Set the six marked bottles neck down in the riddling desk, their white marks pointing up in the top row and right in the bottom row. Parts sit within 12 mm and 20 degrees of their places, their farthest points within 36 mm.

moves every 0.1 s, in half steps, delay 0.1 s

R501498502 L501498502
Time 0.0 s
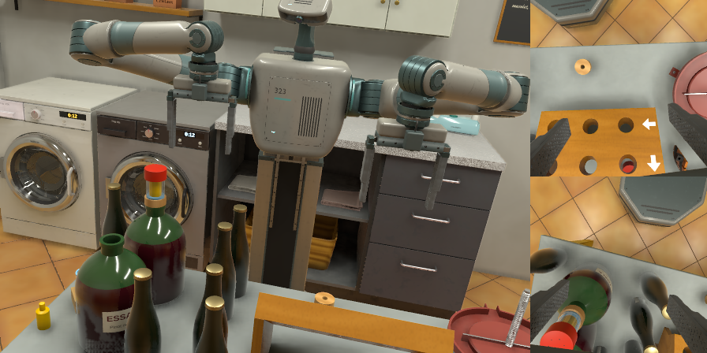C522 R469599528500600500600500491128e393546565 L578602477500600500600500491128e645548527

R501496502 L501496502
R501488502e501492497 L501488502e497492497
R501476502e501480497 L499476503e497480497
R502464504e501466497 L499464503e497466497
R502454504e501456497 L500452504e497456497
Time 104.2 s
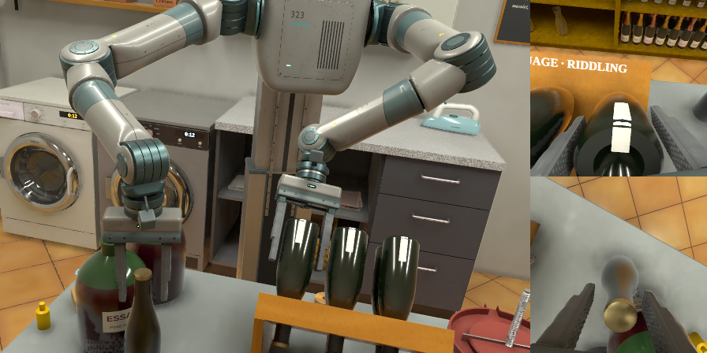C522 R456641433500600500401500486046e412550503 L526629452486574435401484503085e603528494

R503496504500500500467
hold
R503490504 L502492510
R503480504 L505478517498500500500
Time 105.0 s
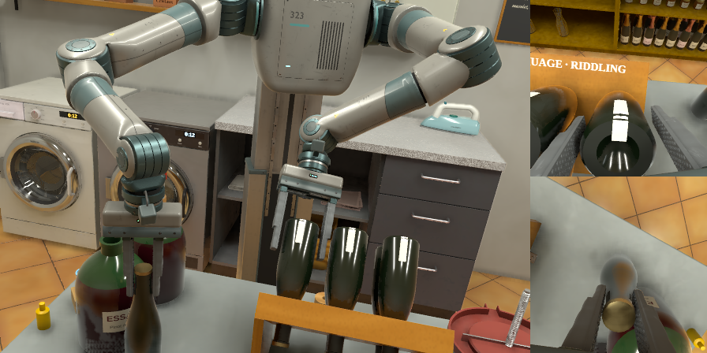C522 R455636433499600501401500486034e411549503 L527623456486574434401484503085e605525494

R503340504 L522418577498500502500
R503336504 L524424575499502506500
R503342504 L526440562499502514500
R502344502 L531454549498504521500
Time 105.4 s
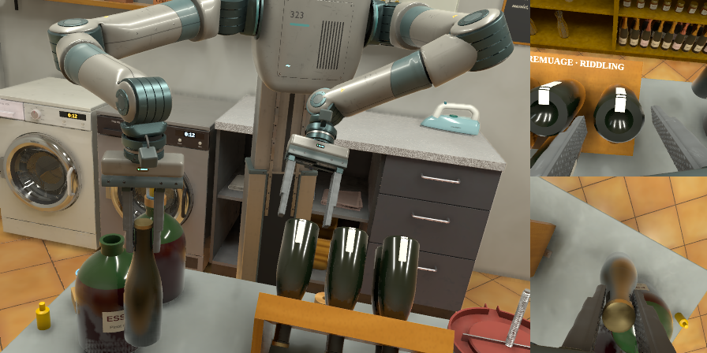C522 R455612433499600500401499486034e407539503 L530610468484574434402482504085e609516494

R505344503498500498500 L536470538497506527500
R507346505499500496500 L540478531496508531500
R515356514501500492500 L544484527496508535500
R525370524501500486500e494456501 L547484522496508535500e631532549
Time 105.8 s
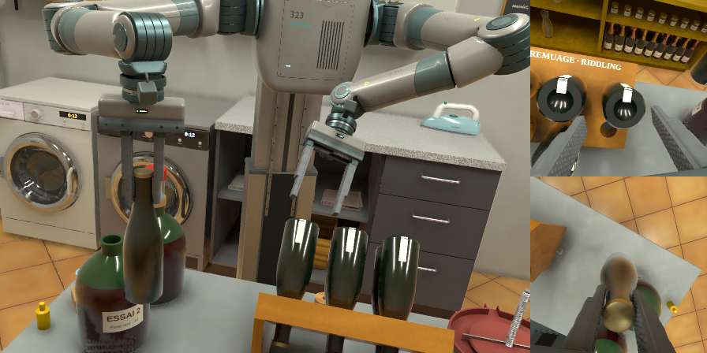C522 R456588433500600501401500486034e406529503 L536605474471569434406467508085e624517498

R538390538502500477500e486468511 L548482520499510537500
R550408550502500467500e479482518 L548478518499512537500
R562424558505500458500e471494528 L550474517501512536500
R570434562506500454500e473506527 L552472519501512536500
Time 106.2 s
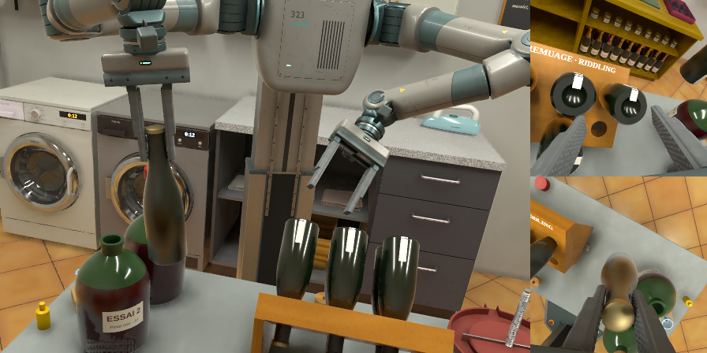C522 R462572439515599502402515486033e403523505 L543602477453560436416448513085e647523507

R575444565506500454500e469512532 L556470516503512536500
R579448565505500452500e473516529 L556468516503514536500
R581454562507500450500e475520529 L558466516504514534500
R582456560507500450500e475526531 L558462518504516534500
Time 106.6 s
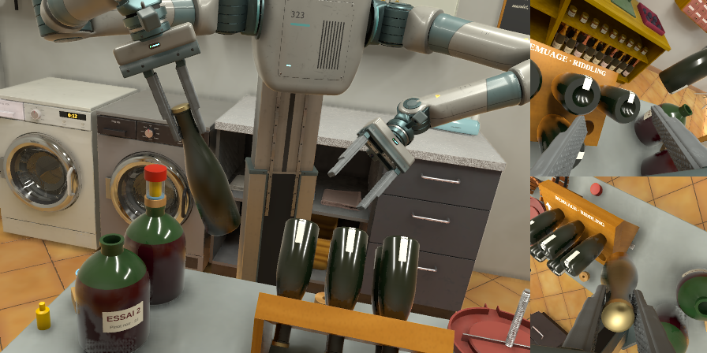C522 R474565450540591506410541487033e397525511 L552598479437549440430431518085e669527524

R582460558507502448500e477528531 L556460518506516533500
R584464558507502448500e479532530 L556460518509516535500
R586468557508500446500e481536530 L557458520508516533500
R585472555508500446500e485538527 L557458522510518533500
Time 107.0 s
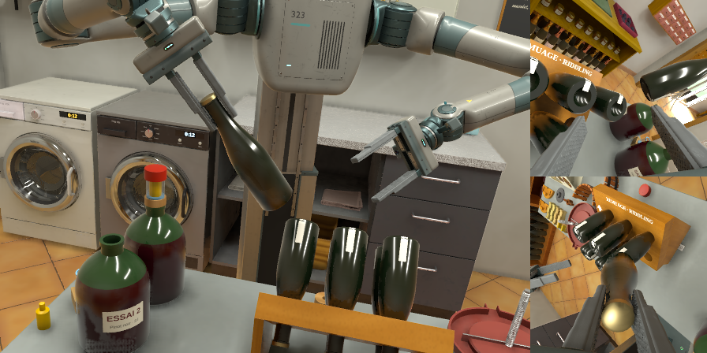C522 R488560459564577509424564489033e393529517 L562591481423538449447418520085e685532544

R587478555508500444500e489546527 L557456524510518531500
R587482553508500444500e491550526 L555456524512520530500
R587488555510500443500e496558523 L554454527512520530500
R587494555509500441500e504568520 L550454527514520530500
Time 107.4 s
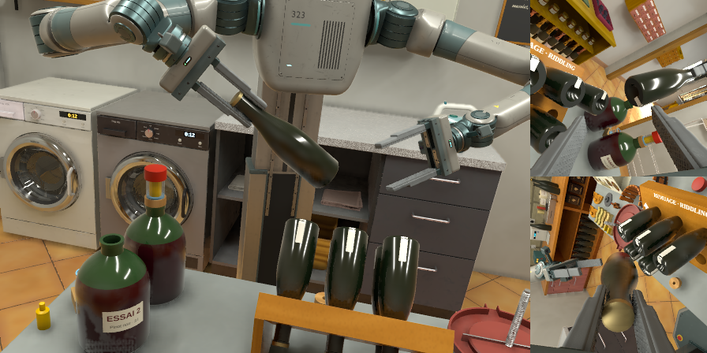C522 R503559468582556511445583492033e390535522 L572584484412526460464409519085e693539562

R590502557509500441500e510580519 L548452530514520530500
R590510559508500442500e519594517 L547450532516520530500
R590516559508500442500e529606515 L545452534515520528500
R588522557508498444500 L541454535515520526500
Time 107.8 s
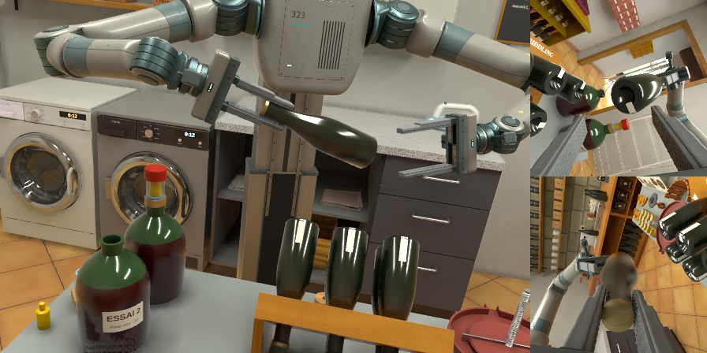C522 R518561477594530513470595495033e390546525 L580576489405513472483402513085e695542571

R579520553509498448500 L534460532514520522500
R566520547508498454500 L528466529513516518500
R549512536507500462500 L520474523508512513500
R533504526504500469500 L511482516506508509500
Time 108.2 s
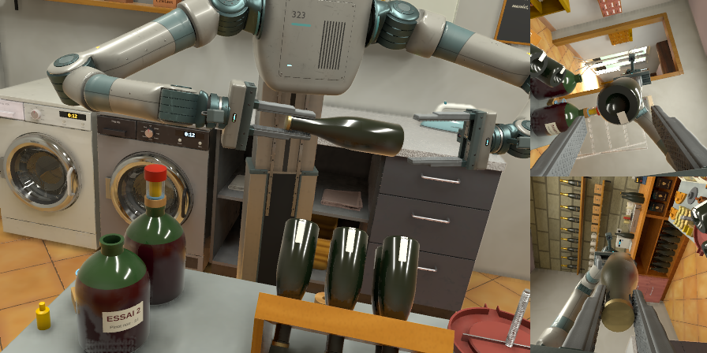C522 R531567485599508514492600499033e395562527 L586570494401503483496400506085e696542574

R517496517 L504488511
R508490513
R503488508
hold
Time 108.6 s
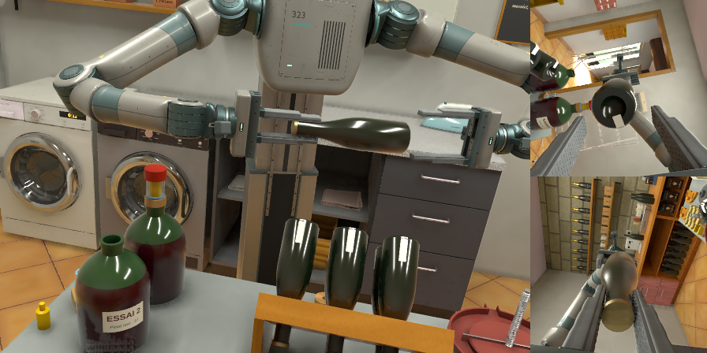C522 R534568487599503514497600500033e398568529 L588569495401500486499400504085e696541575

hold
L498500502500502502500
L496502499
L487504496499502504500
L476506492499502504500
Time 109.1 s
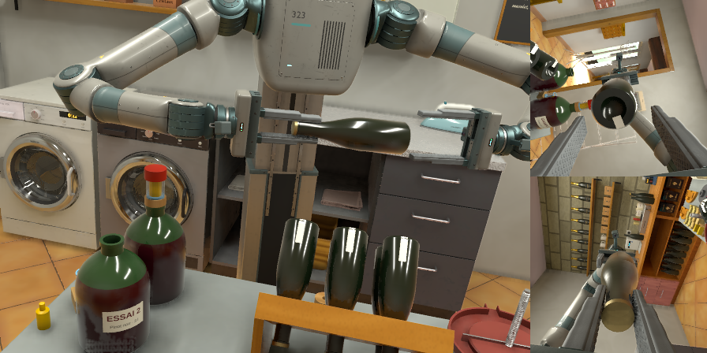C522 R534568487599503514497600500033e398568529 L587569495401499487500400504085e696542574

L460506491499502504500
L443504488499502504500
L425500489
L413496492
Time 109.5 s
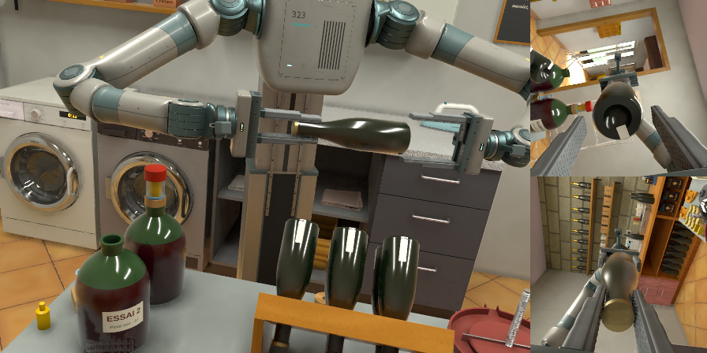C522 R534569487599503514497600500033e398568529 L580570492401496488503400505085e693546569

L409494492
L413494494500500500500
L424494496
L440496497
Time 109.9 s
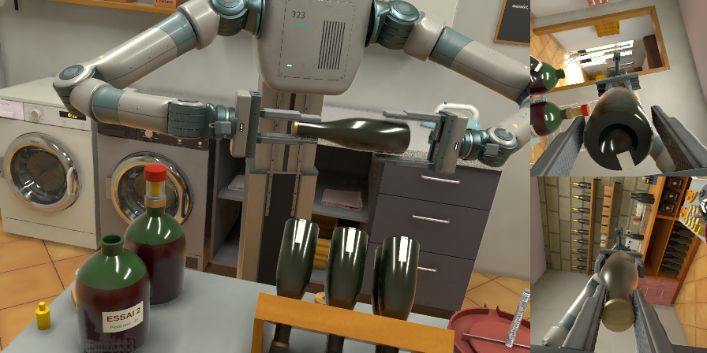C522 R534569487599503514497600500033e398568529 L565570491401496488504400505085e689551561

L459496499
L476498502
hold
L497498505
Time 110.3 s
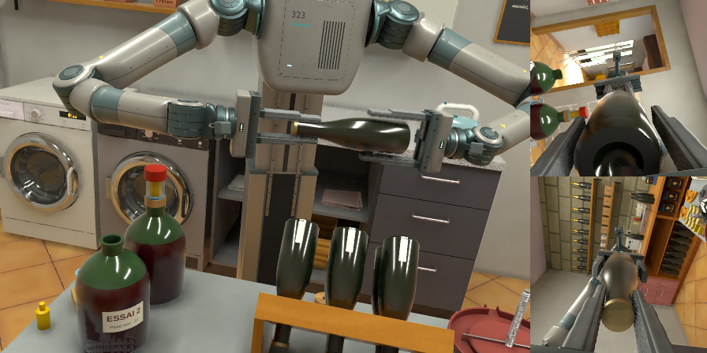C522 R533569487599503514497600500033e398568529 L558569490401496488504400505085e685553556

hold
hold
L500498502500500500460
L500498502500500500460
L499498504500500500460
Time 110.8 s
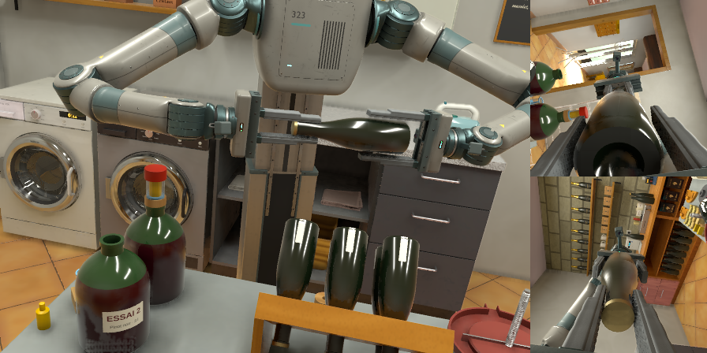C522 R533569487599503514497600500033e398568529 L558569490401496488504400504070e685554556

L499498504500500500490
L499498504500500500490
L499498504500500500490
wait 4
R503490506501500484532
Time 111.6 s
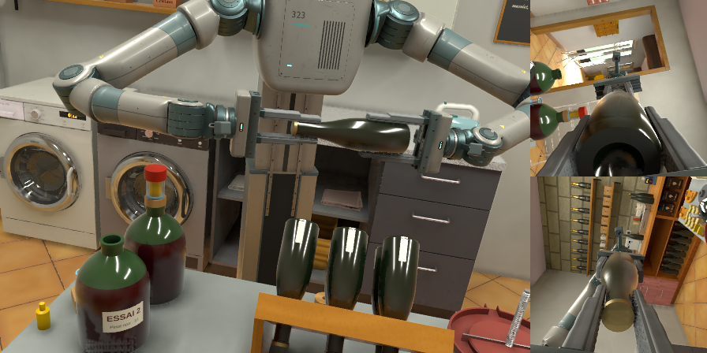C522 R533569487599503514497600500033e398568529 L558569490401495488504400504068e685554556

hold
hold
hold
R494502503
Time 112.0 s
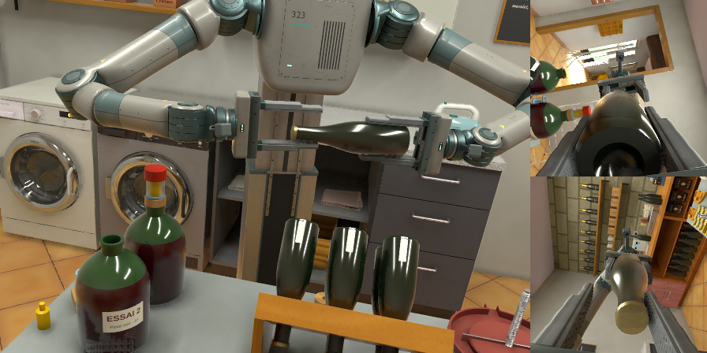C522 R534567487599498514502600500065e399571530 L558571490401498488502400504068e685553555

R484500501
R465500498
R442502496
R415502493 L495494505500498502500
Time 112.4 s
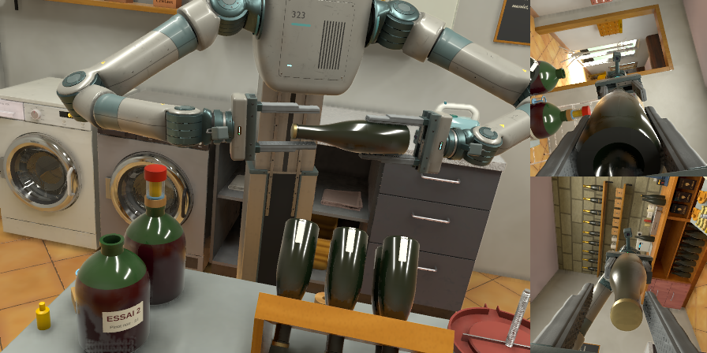C522 R532568487599496514504600501065e398572532 L558571490401497488502400504068e685553555

R392502489 L489502508502494498500
R380502488 L480518512505490493500
R384504487 L468534516508486488500
R401502490 L459550518513482483500
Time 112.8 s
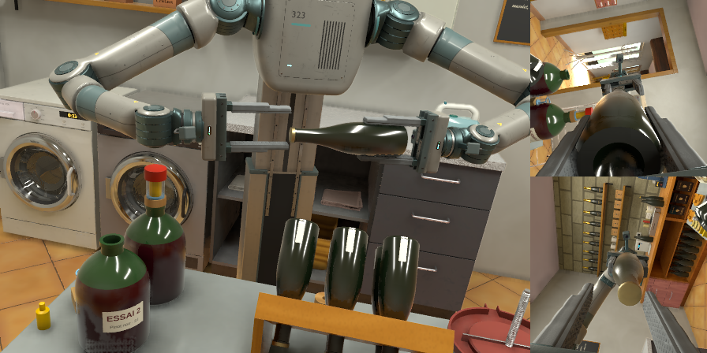C522 R515568485599496513504600501065e391567539 L557572490401501485499400503068e686553556

R423502492 L453562519516476479500
R451500497500498500500 L451570519518472474500
R473498499 L453572519518472474500
R490498502 L456570516518470474500
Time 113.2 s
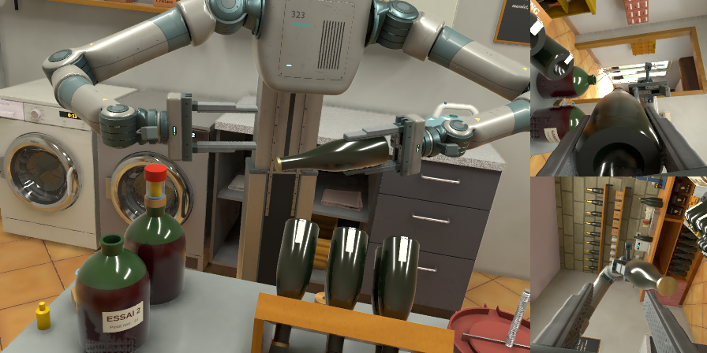C522 R501569483599496514504600500065e386562544 L549584492406517472485402492068e685551552

L459568512518470476500
L463566509518468476500e448522436
L467564506518468476500e439532436
L470560503516468477500
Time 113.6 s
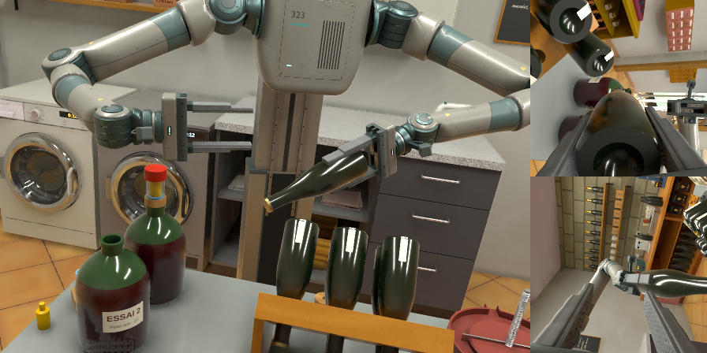C522 R499569482599496514504600501065e386561544 L542598493418537457471407476068e677549540

L474556501514468477500
L477550498512466477500
L479546498512466477500
L483540497512464477500
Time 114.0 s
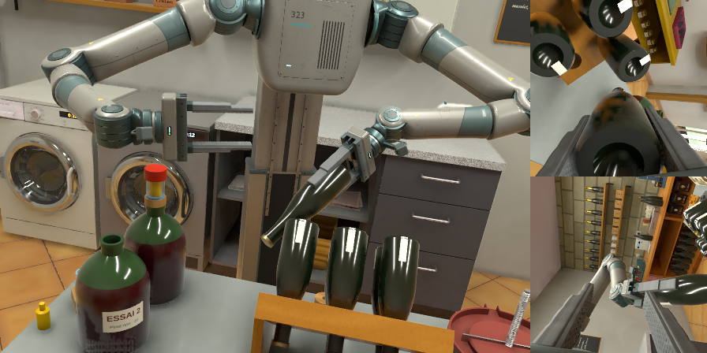C522 R499569482599496514504600501065e386561544 L537610493436555447462417460068e664557528

L487536494510464476500
L490530492510462476500
L492524489508462476500
L495518487506464479500e399522462
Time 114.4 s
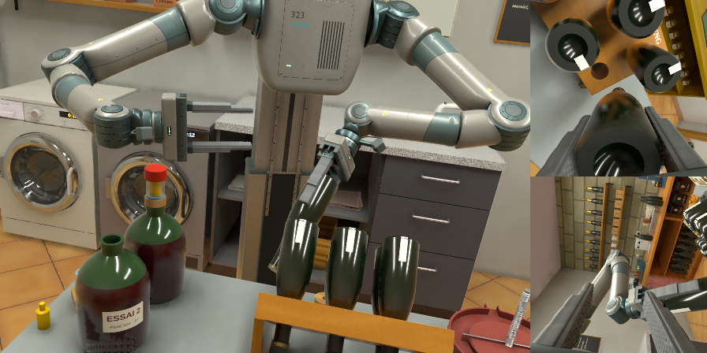C522 R499569482599496514504600501065e386561544 L534619492459569440460428444068e645564518

L497514486505468481500e411516470
L497512486503474485500e431512478
L500508488500480490500
L500504490499488494500
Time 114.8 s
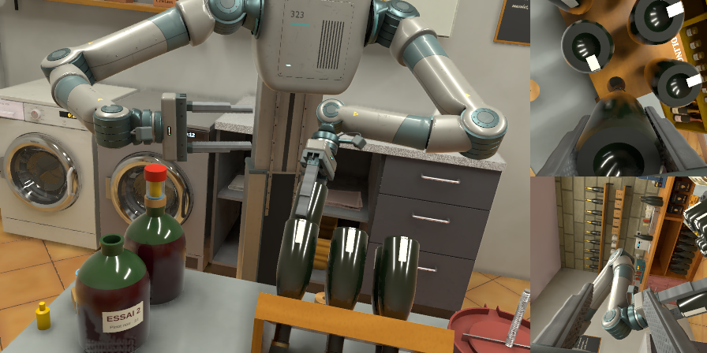C522 R499569482599496514504600501065e386561544 L533624489482576438463436432068e628568512

L501498494
L502494498
hold
hold
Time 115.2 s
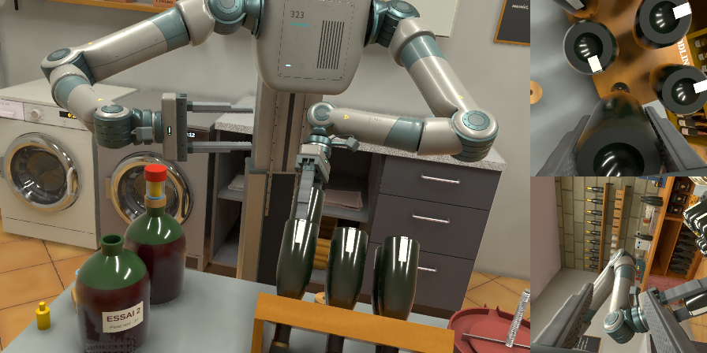C522 R499569482599496514504600501065e386561544 L533626487487578438465438430068e624569511

hold
hold
hold
R501500506
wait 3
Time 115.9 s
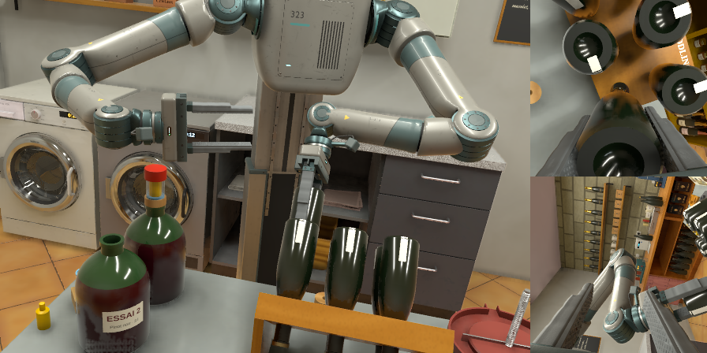C522 R499569483599496514504600501065e386561544 L533626487487577438465438430068e624570511

L502490502496498501500
L502492500
L501498494
L500506490496500501500
L499516482
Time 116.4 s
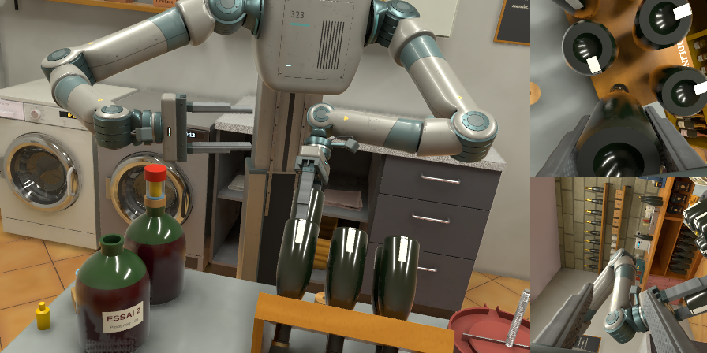C522 R499570483599496514504600501065e386561544 L533626486488577437465438430068e624570511

L497526474494500501500
L496536466
L493542463
L493544463494500501500
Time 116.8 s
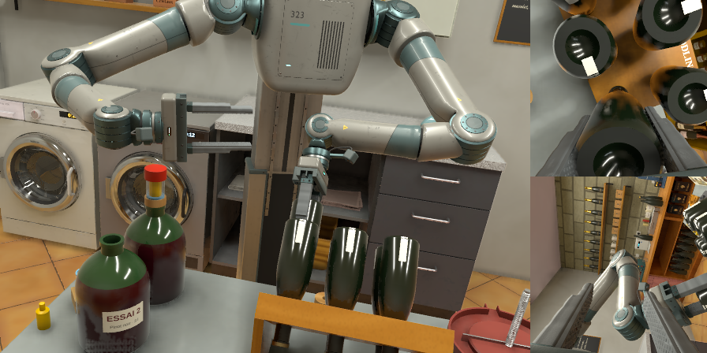C522 R499570483599496514504600501065e386561544 L532632481488576436465437431068e624572512

L493540465
L495532471e486508501
L496524476494500501500
L497512484
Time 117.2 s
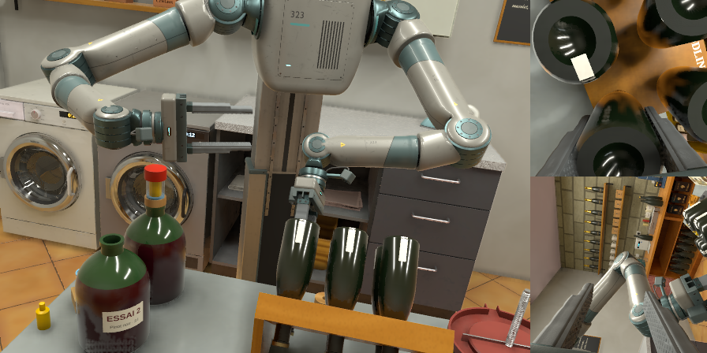C522 R499570483599496514504600501065e386561544 L531642474488575436465436431068e623575514

L499504492
L500496498
hold
hold
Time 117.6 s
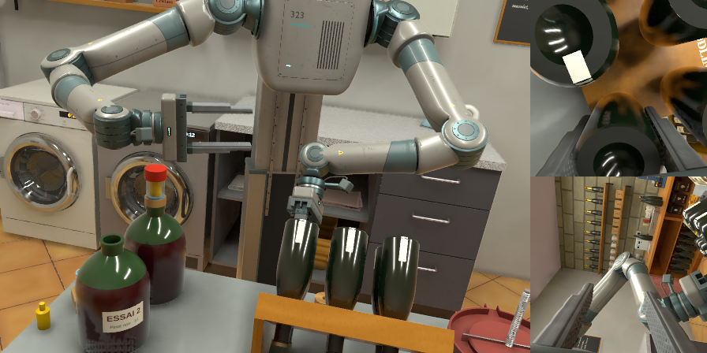C522 R499570483599496514504600501065e386561544 L530645471487575435465435432068e621575514

hold
L503498504500500500500
hold
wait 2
L502498502
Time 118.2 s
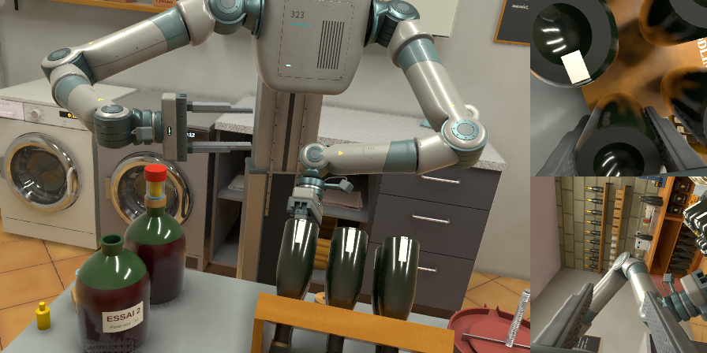C522 R499569483599496514504600501065e386561544 L530645471487575435465435432068e621575514

hold
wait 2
L502498502500500500516
hold
hold
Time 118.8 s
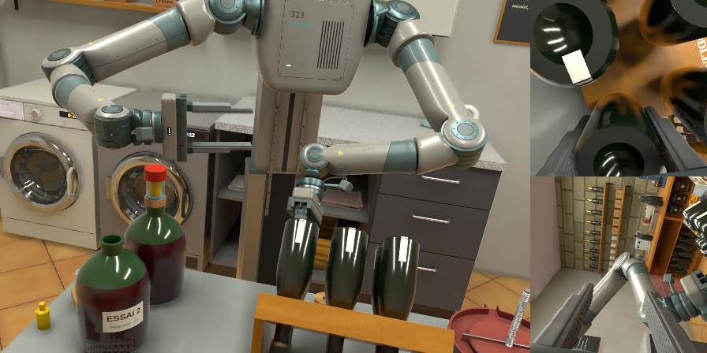C522 R499569483599496514504600501065e386561544 L530645471487574434465435433078e621575514

hold
hold
L503492508
L505480515498500500500
L507464527
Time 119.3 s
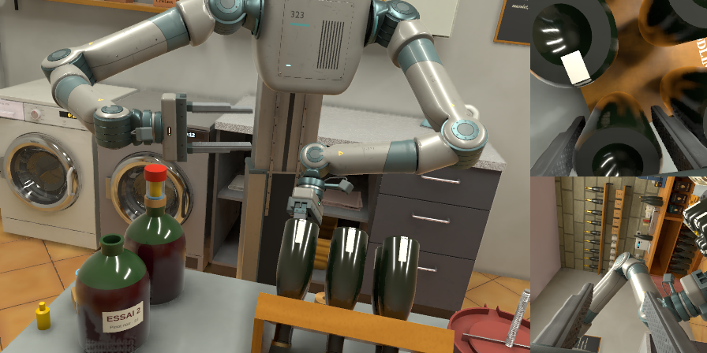C522 R499569483599496514504600501065e386562544 L530645471487575435465435432084e621575514

L510452541
L510436555
L513424569
L515412579e504482491
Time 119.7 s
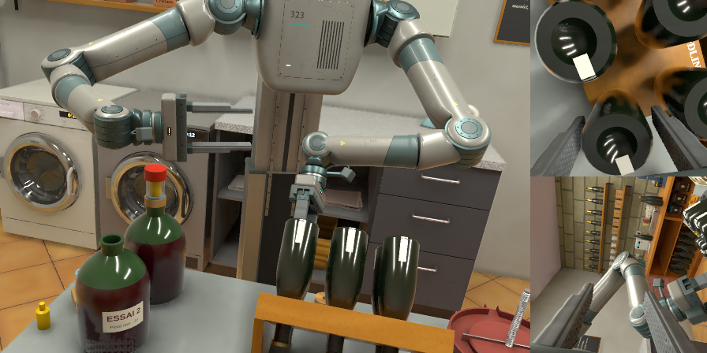C522 R499569483599496514504600501065e386561544 L531638477487574434466434433084e623574514

L518406586e498480488
L518406584e492482487
L517412580e483486487
L514426567
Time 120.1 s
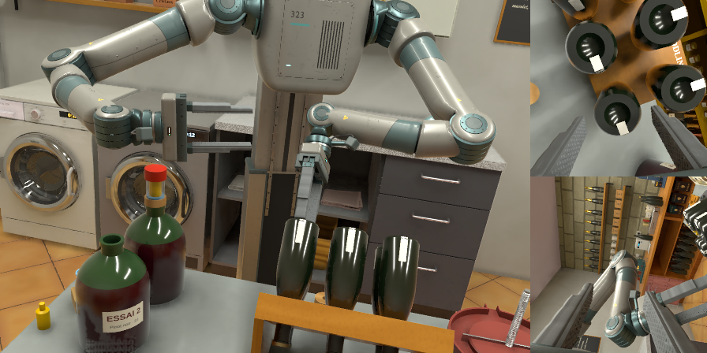C522 R499569483599496514504600501065e386561544 L534623490487574434466434433084e624571512

L512442555
L509460537
L504476522
L502488510
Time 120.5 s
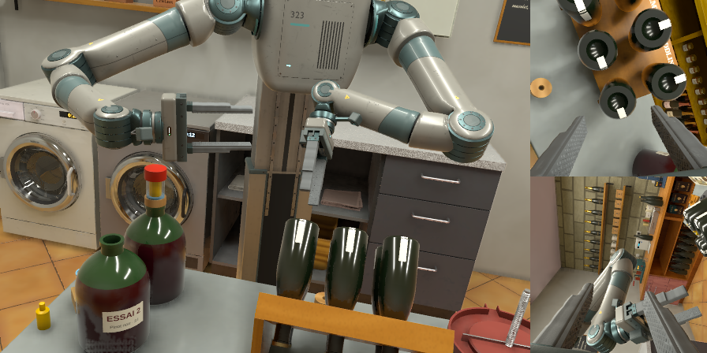C522 R499569483599496514504600501065e386562544 L536612500487574434465434433084e622570511

hold
hold
hold
hold
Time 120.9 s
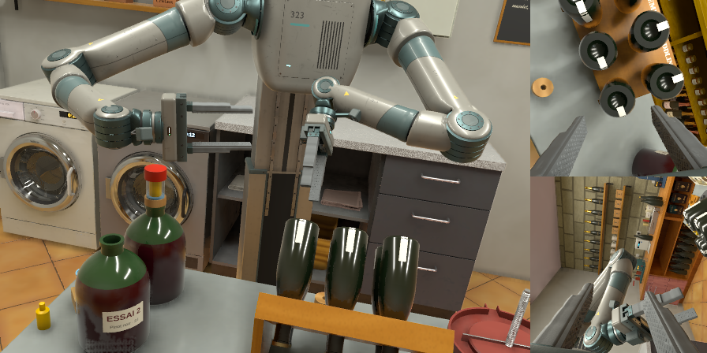C522 R499569483599496514504600501065e386562544 L536611501487574434465434433084e621570510

hold
hold
hold
hold
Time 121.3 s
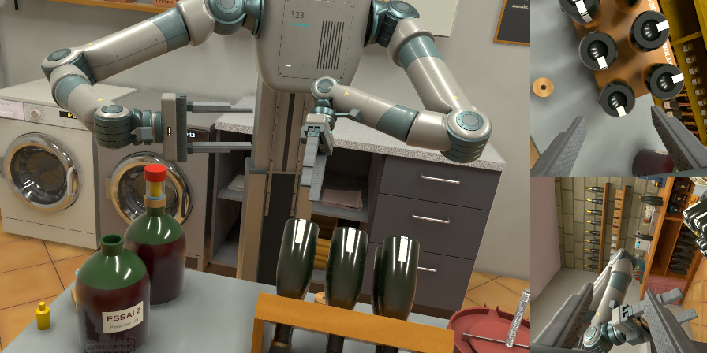C522 R499569483599496514504600501065e386562544 L536611501487574434465434433084e620570510

hold
hold
hold
hold
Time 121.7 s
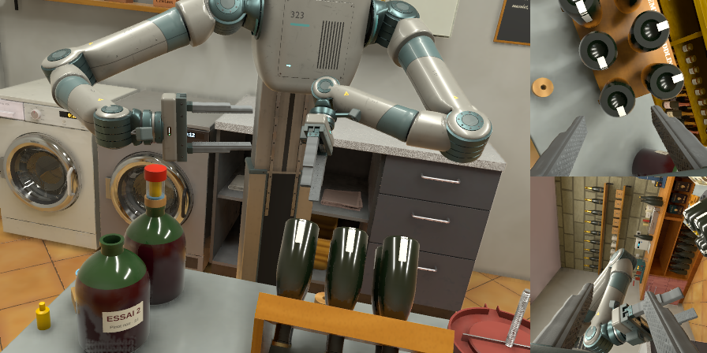C522 R499569483599496514504600501065e386562544 L536611501487574434465434433084e620570510

done
